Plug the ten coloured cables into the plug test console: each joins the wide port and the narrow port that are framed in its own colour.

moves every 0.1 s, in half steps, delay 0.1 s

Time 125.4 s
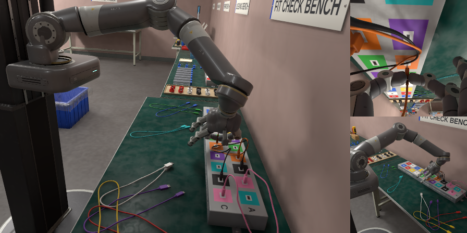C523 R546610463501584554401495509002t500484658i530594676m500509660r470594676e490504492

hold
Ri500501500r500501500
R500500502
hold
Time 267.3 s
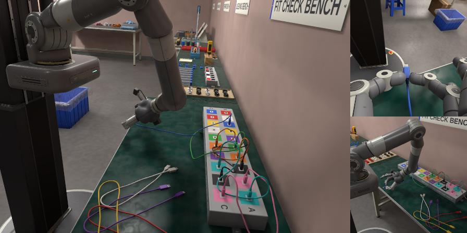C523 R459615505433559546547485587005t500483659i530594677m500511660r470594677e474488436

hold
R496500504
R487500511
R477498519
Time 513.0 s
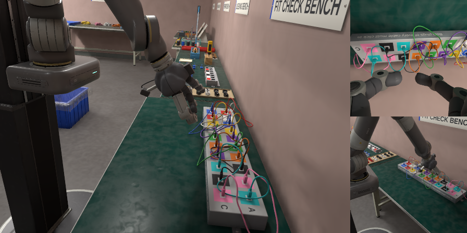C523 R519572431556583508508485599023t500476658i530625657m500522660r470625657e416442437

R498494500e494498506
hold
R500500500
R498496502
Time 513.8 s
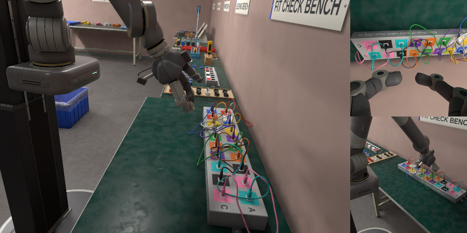C523 R517564434555583508508485599022t500476658i530625657m500522660r470625657e411437446

R510484614496500500500
R508494614496500500500
R507500590496498500500
R505502558e507496522
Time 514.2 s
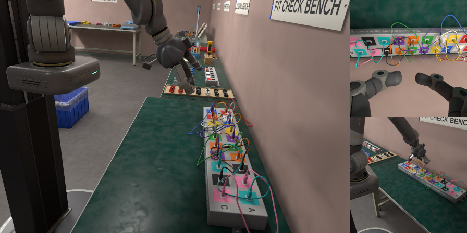C523 R519560458555583505508489599022t500476658i530625657m500522660r470625657e411432464

R506502540e507498512
R504502536500500500500e509498516
R504504542e509500520
R504504542498500500500e507500522
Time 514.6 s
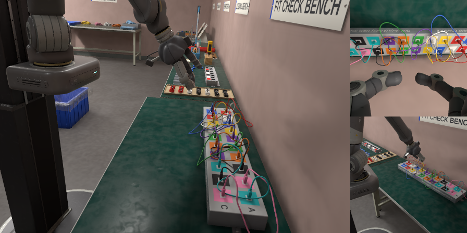C523 R520560469555583504508490599022t500476658i530625657m500522660r470625657e413431469

R504502536
R504502532
R504504530
R503504528498500502500
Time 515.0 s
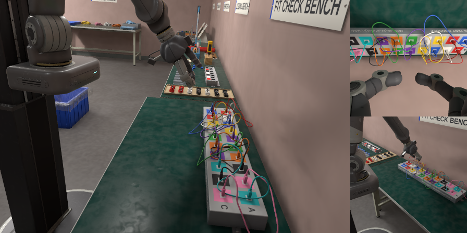C523 R521561477555583503508491599022t500476658i530625657m500522660r470625657e415431474

R503502528
R502502532
R502502532
R504502530498500500500
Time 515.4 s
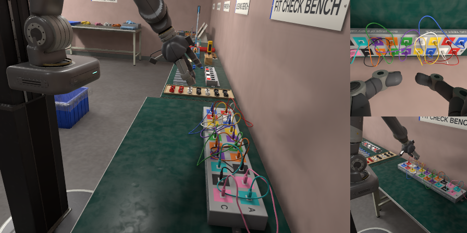C523 R521562484554584503508492599022t500476658i530625657m500522660r470625657e416432479

R504504530
R504504536e507502520
R504504536e507502520
R504506532498500500500e507502524
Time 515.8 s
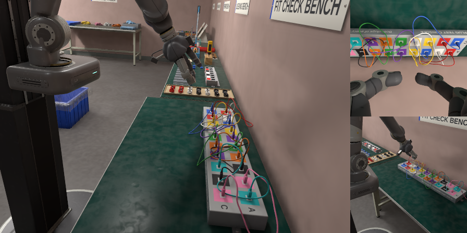C523 R522562492554584502508493599022t500476658i530625657m500522660r470625657e418432485

R504506536e507504526
R504504536e507504526
R504504534498500498500e507502524
R506506540e509504526
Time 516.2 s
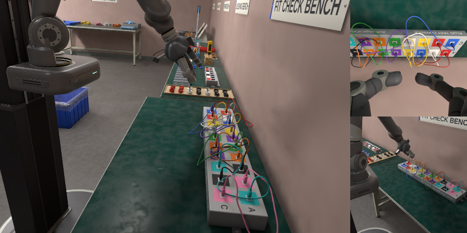C523 R523564499554584501508494600022t500476658i530625657m500522660r470625657e419433489

R511512565498500500500
R515518591
R518524607496500500500
R522528615494500500500
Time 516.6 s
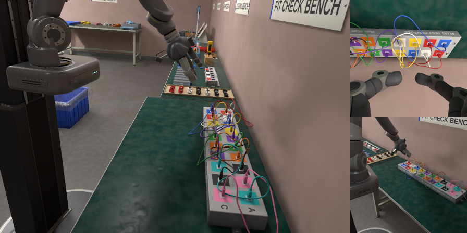C523 R525566513554584500508495600022t500476658i530625657m500522660r470625657e423435498

R526534617
R532542612496500500500
R539554602
R547570590
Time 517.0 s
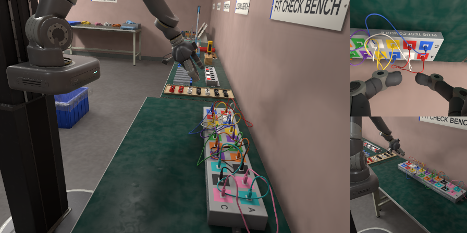C523 R531574538554584496508499600022t500476658i530625657m500522660r470625657e431443517

R551582563500498498500
R554590533
R547582514
R538566500
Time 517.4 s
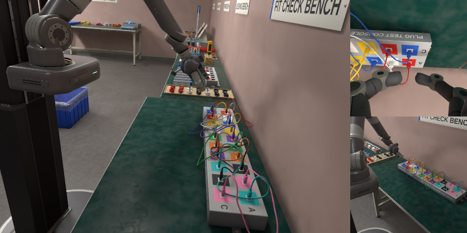C523 R543595554554584495508501600022t500476658i530625657m500522660r470625657e446464535

R522542495
R508516496
R502500498
hold
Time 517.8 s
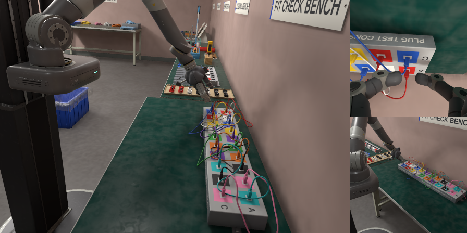C523 R547602554554584496508500600022t500476658i530625657m500522660r470625657e449468537

hold
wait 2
R500498498
hold
R500500498
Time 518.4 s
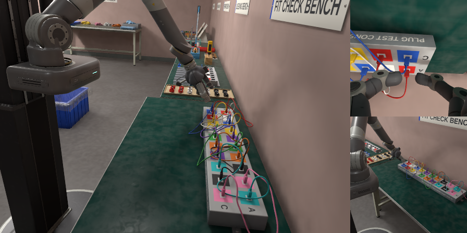C523 R548602553554584496507500600022t500476658i530625657m500522660r470625657e449468537

hold
hold
R508518498
R518534495t500503499i500498502m500494498r500498501
R522538495t500502500i500500499m500498500r500499500
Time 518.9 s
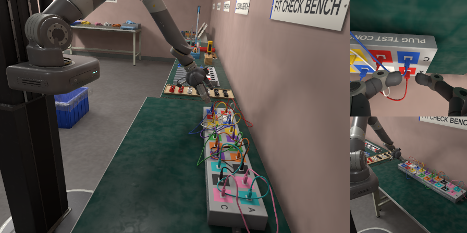C523 R549605553554584496507500600022t500476658i530625657m500522660r470625657e450470538

R520532495t500504498i500498502m500493497r500498502
R516522497500500500500t500501501i500500499m500501501r500502499
R512516499i500504497m500501501
R506510500t500499501
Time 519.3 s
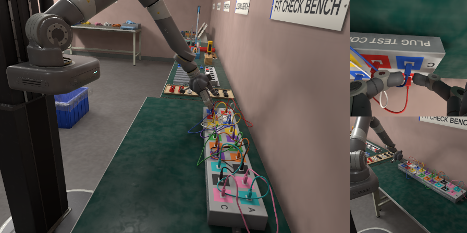C523 R553611552554584496508500600015t500479657i530621660m500518659r470625657e454476539

hold
Ri500501499
Rt500504500m500496500
Rt500505500m500495500
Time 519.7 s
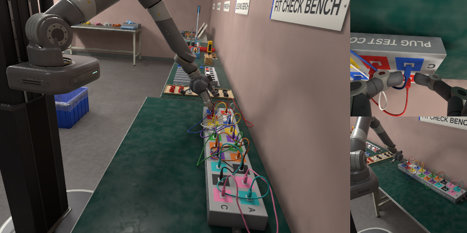C523 R553612552554584496508500600017t500478658i530625656m500519660r470623658e455477540

Rt500505500m500495500
Rt500504500m500495500
Rt500498500m500495500
Rt500498500m500495500
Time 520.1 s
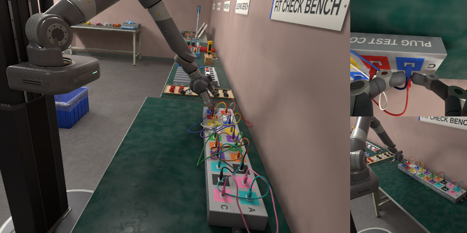C523 R553612552554584496508500600007t500483658i530625657m500513660r470623658e455477540

R500500500t500503498i500499501m500495497r500501499
Ri500497503m500496497r500499500
Rt500505498i500495504m500496497r500499501
R500504502i500496503r500499501
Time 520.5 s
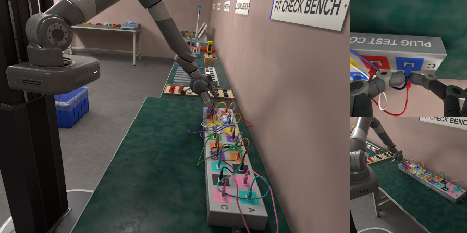C523 R553612552554584496508500600006t500482658i530624658m500512660r470621660e455477540

R500508504
R498514504i500498502
R498522504
R500526504
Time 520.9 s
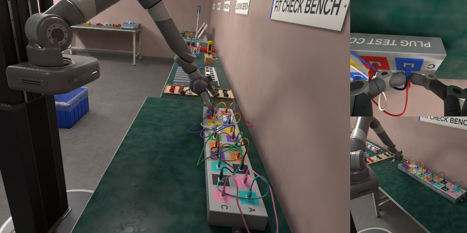C523 R553613552555584496508500600006t500483656i530620662m500513659r470621660e455478541

R500526502
Ri500501499
hold
R502496500t500504499i500501499m500493498r500499501
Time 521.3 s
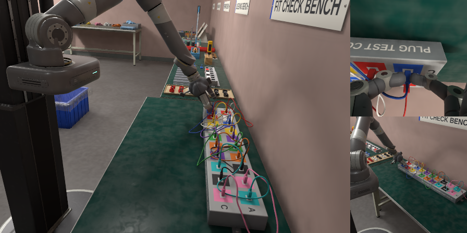C523 R553615553554584496508500600006t500483656i530619662m500512659r470621660e455480542

R504488500t500505499i500498501m500493497
R504488500
Rt500506497i500496503m500491495r500498501
R502494500500500500500
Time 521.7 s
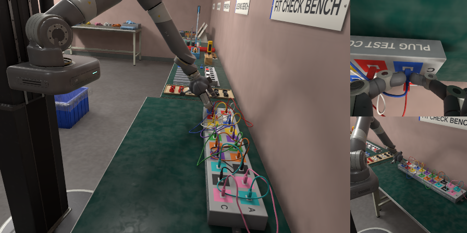C523 R553614553554584496508500600005t500483658i530617663m500512660r470620661e455479541

Rt500507496i500497503m500489494r500499501
R500498500i500496503r500494504
Rt500508496i500495503m500488494r500492506
Ri500497502m500487493r500493505
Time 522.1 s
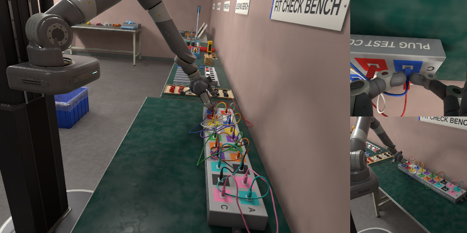C523 R553613553554584496508500600005t500483658i530612667m500512660r470614666e455479540

Rt500509495i500495503r500492505
Ri500495503
Rt500505497i500500499m500492495r500501500
Rt500499498i500511492m500502498r500512492
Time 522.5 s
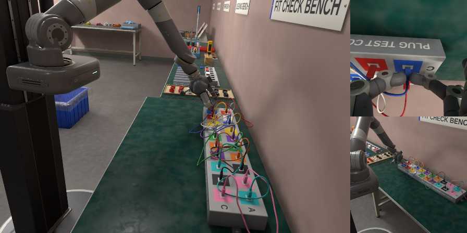C523 R553613553554584496508500600005t500483658i530607670m500512660r470607670e455478540

Rt500495500i500516489m500508500r500515489
Ri500512491m500509500r500508493
Rt500494501i500508494r500506495
Rm500503501r500504496
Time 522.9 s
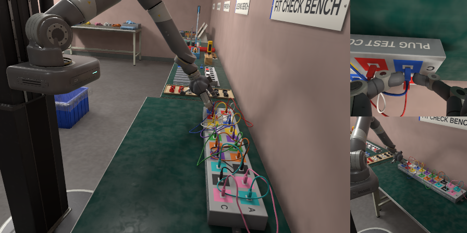C523 R553613553554584496508500600015t500480658i530621660m500518660r470620661e455478540

Rt500499500
hold
R496500500r500504496
R494502500r500505496
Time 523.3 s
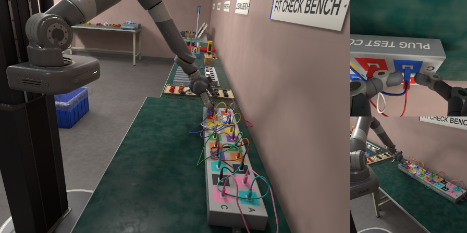C523 R553613553554584496508500600019t500478658i530625657m500520660r470620661e455478540

R494500500
hold
R502494498r500501499
R506492498
